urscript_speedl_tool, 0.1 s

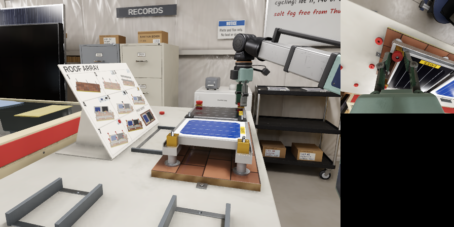R 286 165 945, 0 100 0, 13 0 -99, 34. Base. Camera 1157, 0 22 98, 100 0 0

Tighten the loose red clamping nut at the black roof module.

speedl(in_tool([0.000, 0.000, 0.000, 0.00, 0.00, 0.00]), a=5)
rq_move(164)
set_base([0.000, 0.000, 0.00])
